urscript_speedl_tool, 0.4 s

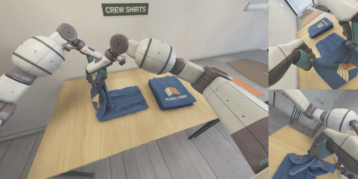R -207 343 385, -17 98 -4, -96 -17 -21, 0, tips 22 53 151, 30 71 155, 6 67 153. L -256 357 551, -7 100 -2, -95 -8 -32, 0, tips 22 -55 150, 31 -66 154, 6 -67 153. Base. Head -5 45. Camera 588, 0 71 71, 100 0 0

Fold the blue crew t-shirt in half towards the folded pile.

speedl(in_tool([0.013, -0.043, 0.028, -0.06, 0.01, 0.00]), a=5) # right
rq_move(255) # right
set_thumb([0.000, 0.000, 0.000]) # right
set_index([0.000, 0.000, 0.000]) # right
set_middle([0.000, 0.000, 0.000]) # right
speedl(in_tool([0.009, -0.039, 0.027, -0.03, -0.01, 0.02]), a=5) # left
rq_move(255) # left
set_thumb([0.000, 0.000, 0.000]) # left
set_index([0.000, 0.000, 0.000]) # left
set_middle([0.000, 0.000, 0.000]) # left
set_base([0.000, 0.000, 0.000])
set_head([0.00, 0.00])
